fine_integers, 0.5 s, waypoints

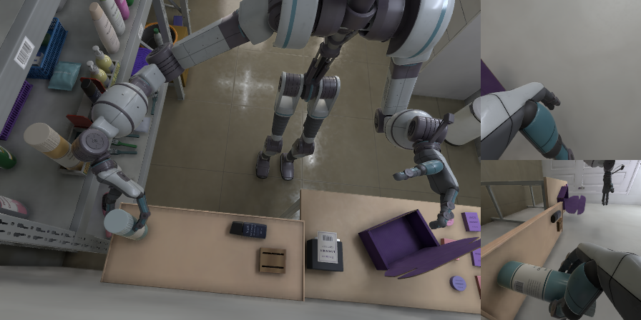R 638 -661 154, 86 -9 -50, 10 99 0, 60, tips 22 17 153, 30 98 155, 5 98 154. L 570 136 380, 61 -78 15, -79 -61 4, 119, tips 21 13 152, 30 -130 154, 6 -130 154. Base. Camera 760 -348 1045, -37 4 -93, -5 100 6
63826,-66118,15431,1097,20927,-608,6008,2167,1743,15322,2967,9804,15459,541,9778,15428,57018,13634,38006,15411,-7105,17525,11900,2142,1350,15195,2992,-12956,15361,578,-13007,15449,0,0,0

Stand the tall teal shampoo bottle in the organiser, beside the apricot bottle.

63788,-66115,16988,1096,20926,-608,4101,2373,4885,14708,2985,7692,15137,592,8445,15205,57029,13635,37983,15407,-7106,17528,11900,2135,1349,15195,2992,-12955,15362,577,-13005,15450,3,-18,0
